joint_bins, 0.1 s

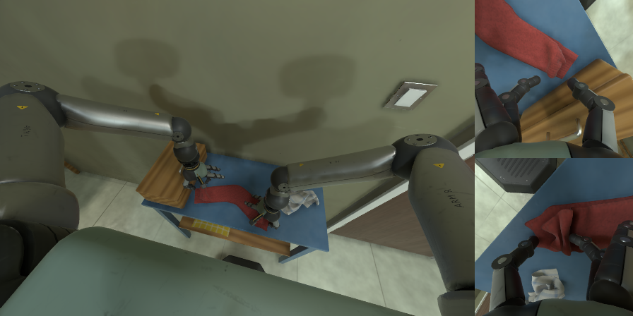R joints 84 15 -122 111 -58 -19 130, 375 -47 19, 3 4 -100, 61 79 5, 49, tips 0 -34 145, 23 100 132, 0 33 147, -23 102 129. L joints 97 52 -121 119 -65 -9 107, 425 260 102, 1 -1 -100, -68 74 -2, 44, tips 0 32 145, 23 -102 129, 0 -30 147, -23 -103 129. Torso joints 787. Base. Camera 128 19 727, 60 14 -79, 23 -97 0

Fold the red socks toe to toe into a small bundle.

128 128 128 127 128 129 128 82 128 129 128 128 128 128 128 127 128 128 128 128 128 128 128 128 128 128 128 89 128 128 128 128 128 128 128 128 128 128 128 128 128 128 128 128
